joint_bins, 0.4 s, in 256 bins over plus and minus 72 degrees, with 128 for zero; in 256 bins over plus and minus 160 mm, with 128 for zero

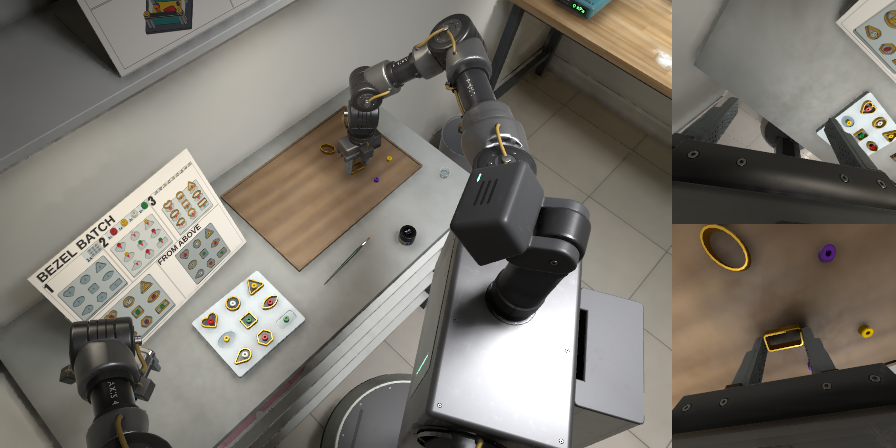R joints 81 74 -120 93 -51 -4 -30, 372 -574 31, 0 0 -100, -67 -74 0, 45. L joints 100 17 -117 78 -68 14 151, 603 192 190, 0 0 -100, 0 -100 0, 110. Torso joints 865. Base. Camera 223 358 1267, 11 -51 -86, -96 -27 4

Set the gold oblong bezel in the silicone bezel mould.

132 123 135 151 115 118 150 91 128 127 128 127 128 129 127 255 128 128 128 128
